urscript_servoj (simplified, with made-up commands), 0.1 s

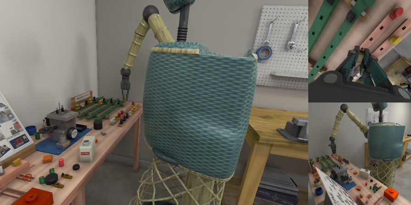R joints 143 18 -14 117 -16 -24 47, 613 -437 120, 0 -1 -100, -81 -59 1, 12. Torso joints 656. Base. Camera -151 749 529, 36 -88 -29, -91 -40 7
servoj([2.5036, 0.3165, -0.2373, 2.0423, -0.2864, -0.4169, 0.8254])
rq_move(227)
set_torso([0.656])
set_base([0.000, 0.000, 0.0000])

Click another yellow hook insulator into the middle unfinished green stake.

servoj([2.5112, 0.3649, -0.1828, 2.0087, -0.4243, -0.4672, 0.6087])
rq_move(255)
set_base([0.000, 0.000, -0.0003])
